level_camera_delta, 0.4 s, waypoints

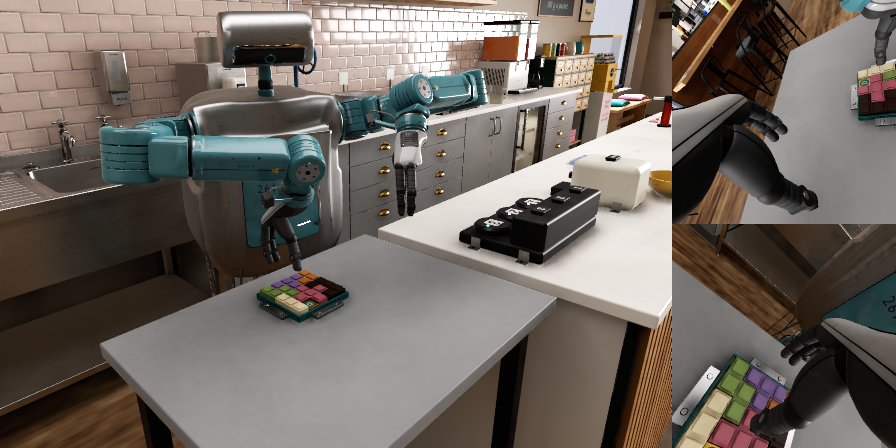R -112 397 867, 11 99 -12, -61 17 77, 78, tips 15 1 124, 21 94 125, 4 93 125. L 127 296 914, 0 100 -1, 8 1 100, 78, tips 15 0 124, 21 -93 125, 4 -93 125. Camera 470, -1 35 94, 100 2 0

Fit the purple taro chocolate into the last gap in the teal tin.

R464482472508549496518t500488499i500512499m500513500 L500500500500500500501t500500500i500500500m500500500
